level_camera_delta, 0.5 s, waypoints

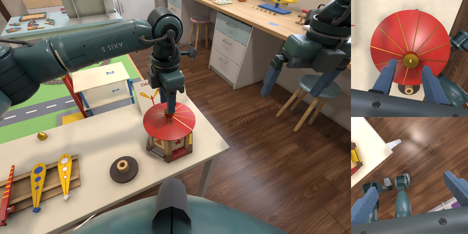R 272 246 314, -1 100 0, 100 1 2, 110. L -24 333 364, -1 100 -1, 44 -1 -90, 42. Base. Camera 1259, 0 73 68, 100 0 0

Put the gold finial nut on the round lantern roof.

R500500500 L390472506500500500500 B500500500
